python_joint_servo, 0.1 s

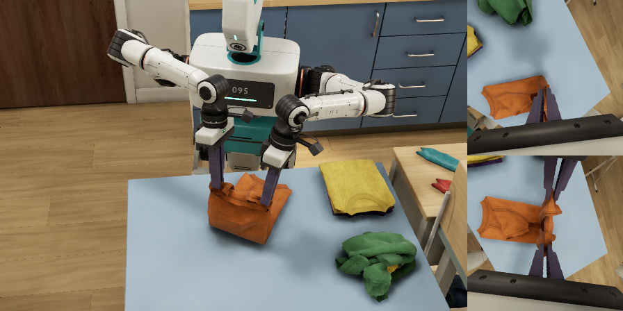R joints 133 13 -110 84 -58 78 -10, 489 -12 986, 24 8 -97, 94 -29 21, 8. L joints 119 31 -95 82 111 -90 -54, 528 121 984, 17 -16 -97, 94 -26 21, 8. Torso joints 204. Base. Camera 1569 167 2037, -75 -10 -66, -14 99 2
right.servo_j([2.328, 0.224, -1.924, 1.469, -1.007, 1.355, -0.171])
right.gripper.move(0.008)
left.servo_j([2.068, 0.533, -1.651, 1.423, 1.934, -1.573, -0.934])
left.gripper.move(0.008)
torso.move(0.204)
base.move(0.000, 0.000, 0.000)

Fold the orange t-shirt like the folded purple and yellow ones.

right.servo_j([2.309, 0.200, -1.941, 1.401, -1.006, 1.356, -0.216])
right.gripper.move(0.007)
left.servo_j([2.051, 0.499, -1.653, 1.346, 1.920, -1.573, -0.978])
torso.move(0.205)
base.move(-0.014, 0.000, 0.000)
